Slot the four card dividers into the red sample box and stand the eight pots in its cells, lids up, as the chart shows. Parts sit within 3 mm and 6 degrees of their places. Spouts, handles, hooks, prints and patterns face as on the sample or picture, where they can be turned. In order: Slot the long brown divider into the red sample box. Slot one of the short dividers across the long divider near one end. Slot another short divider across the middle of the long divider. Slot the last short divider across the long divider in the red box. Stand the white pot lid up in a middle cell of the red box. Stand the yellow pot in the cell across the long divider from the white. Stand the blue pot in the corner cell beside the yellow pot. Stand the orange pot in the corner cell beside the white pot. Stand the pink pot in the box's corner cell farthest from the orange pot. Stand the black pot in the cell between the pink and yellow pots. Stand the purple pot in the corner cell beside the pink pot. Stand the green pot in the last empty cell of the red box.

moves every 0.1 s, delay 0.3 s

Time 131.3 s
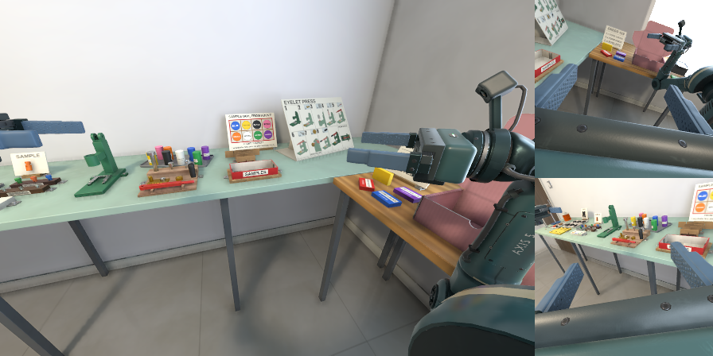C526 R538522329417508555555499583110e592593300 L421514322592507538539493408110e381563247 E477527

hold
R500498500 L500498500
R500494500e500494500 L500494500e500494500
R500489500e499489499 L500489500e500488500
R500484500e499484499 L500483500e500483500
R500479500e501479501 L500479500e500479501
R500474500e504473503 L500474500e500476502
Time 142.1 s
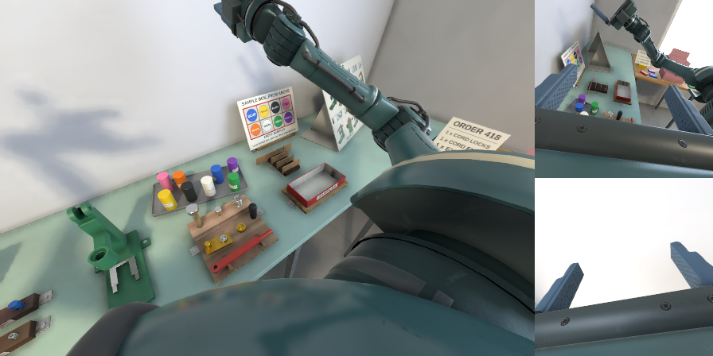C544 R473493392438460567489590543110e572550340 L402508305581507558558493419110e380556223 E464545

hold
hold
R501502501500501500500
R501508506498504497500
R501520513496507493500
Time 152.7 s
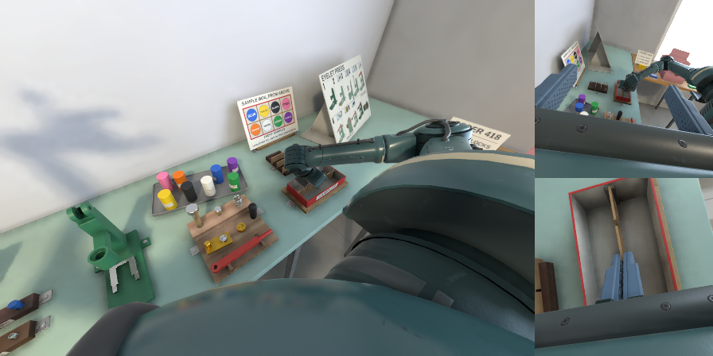C544 R547621368550579536560499420002e588554330 L402508305581507558558493419110e380556223 E464545

R500500500500500500514
hold
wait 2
R500497500
R500492500
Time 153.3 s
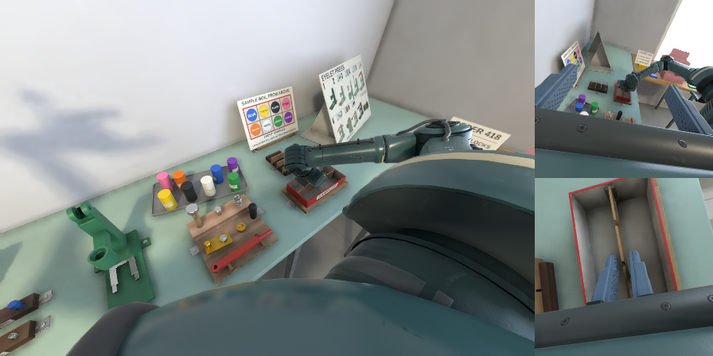C544 R547621368550579536560499420016e588554330 L402508305581507558558493419110e380556223 E464545

R497484504
R490476510
R480478519
R470488529
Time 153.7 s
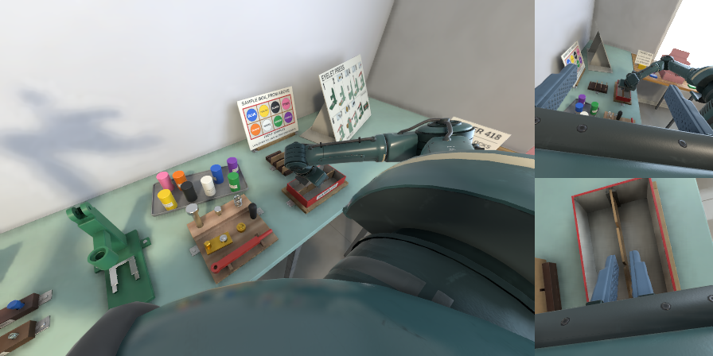C544 R547617369550579536560499420016e589553330 L402508305581507558558493419110e380556223 E464545

R464496535
R463499537
R463499536
R462498536
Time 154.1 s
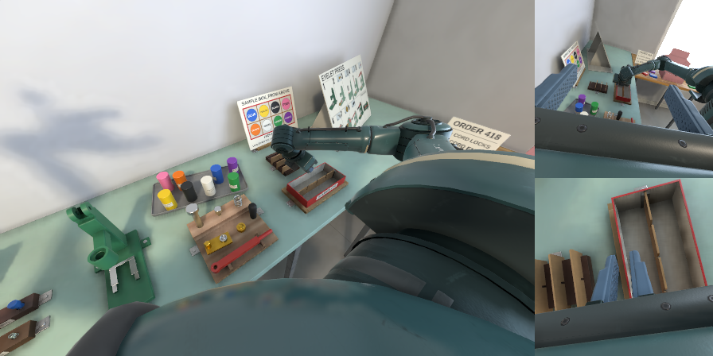C544 R536611379550579536560499420016e582555335 L402508305581507558558493419110e380556223 E464545

R464500535
R468503532
R476506524
R486509514
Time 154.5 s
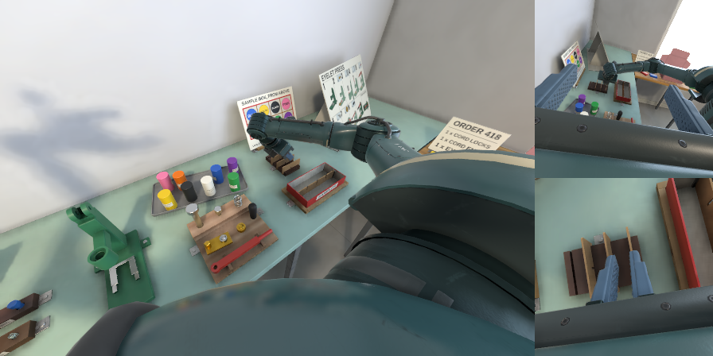C544 R520611395550579535559499420016e562559341 L402508305581507558558493419110e380556223 E464545

R495509506
R499505501
hold
hold
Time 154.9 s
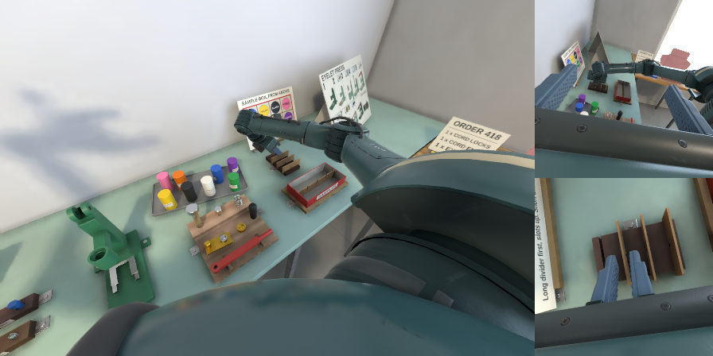C544 R511614403550579536559499420016e546560343 L402508305581507558558493419110e380556223 E464545

hold
R500504501
R500507501501500500500
R500510500
R500512500e499501499
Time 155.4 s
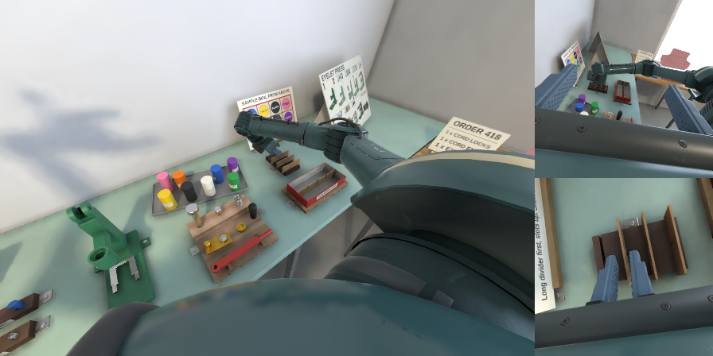C544 R511614403550579536560499420016e546561343 L402508305581507558558493419110e380556223 E464545

R500510500
R500507500
hold
R500501500
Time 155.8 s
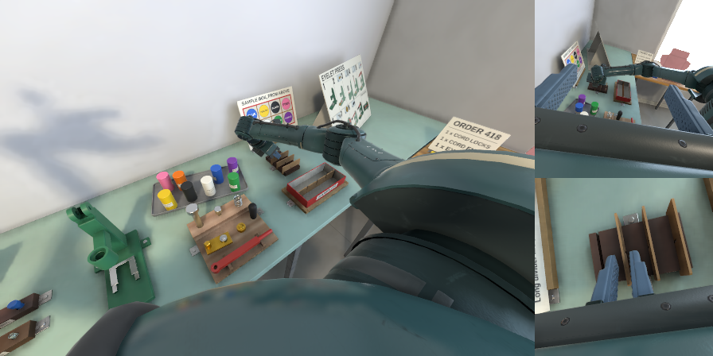C544 R511619404550579537560500420016e545562343 L402508305581507558558493419110e380556223 E464545

R500500500500500501484
hold
hold
hold
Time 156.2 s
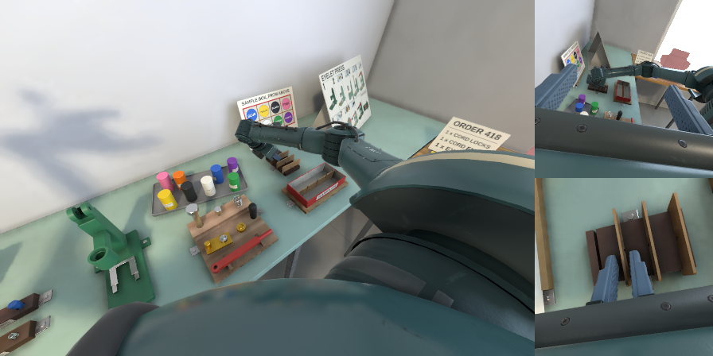C544 R511621404550579537560500420016e545562343 L402508305581507558558493419110e380556223 E464545

R500499500
R500493501
R500486501500498500500
R499480501500493500500
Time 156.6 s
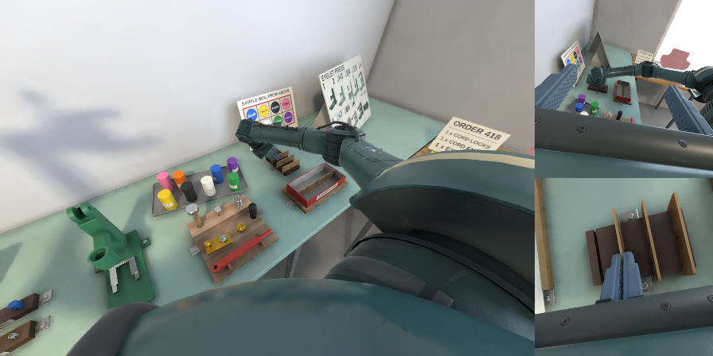C544 R511621404549579537560501420002e545562343 L402508305581507558558493419110e380556223 E464545

R498475501500488500500
R501475500499484500500
R504477499499482500500
R512486494499482500500
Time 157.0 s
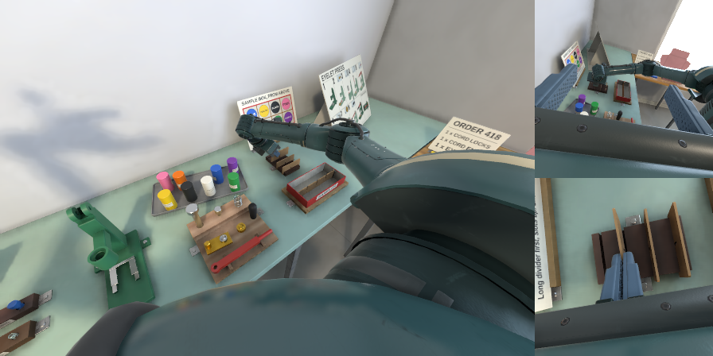C544 R511615404547579539564501423002e548560343 L402508305581507558558493419110e380556223 E464545

R520495489500482500500
R524500486500482500500
R524501485499482500500
R524501485499482500500
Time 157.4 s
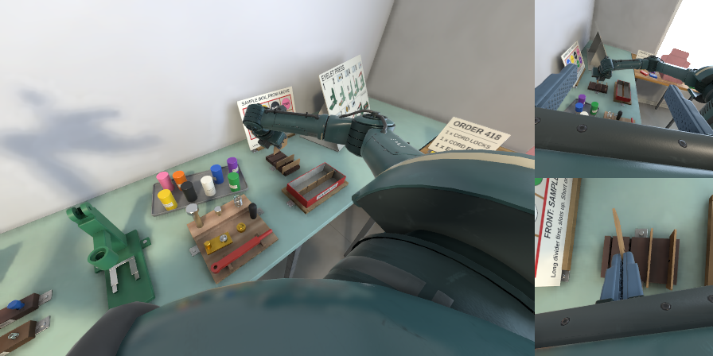C544 R514606402533580551584500445002e566555341 L402508305581507558558493419110e380556223 E464545

R524501485499482500500
R523501484499482500500
R523500484499482500500
R524500485499482500500
